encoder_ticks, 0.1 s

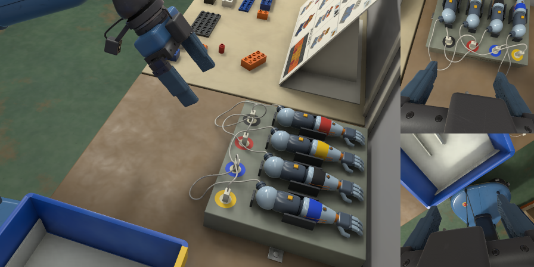R joints -36 21 95 0 -115 36, 458 59 175, 0 0 -100, 0 -100 0, 94. L joints 37 -2 112 8 -70 -13, 477 477 159, 59 27 -76, 41 -91 -1, 94. Torso joints 708. Camera 822 59 576, -44 55 -71, 75 66 5
1638,2285,3124,2048,737,2458,94,2470,2021,3323,2145,1247,1897,94,708

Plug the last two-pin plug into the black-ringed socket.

1638,2285,3124,2048,737,2458,94,2449,2030,3346,2131,1185,1921,94,708
